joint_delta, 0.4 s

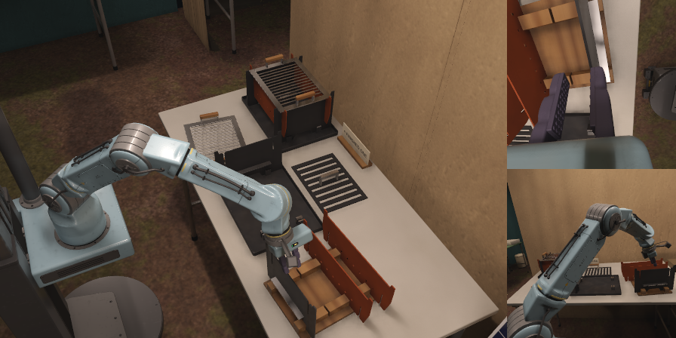R joints 52 42 15 74 -44 59 -138, 510 -487 196, 8 -34 -94, -99 -10 -4, 23. Torso joints 473. Base. Camera 161 -1140 1300, 27 65 -72, 91 -40 -2

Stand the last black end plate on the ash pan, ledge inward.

R497527493508497465524500 B500500500
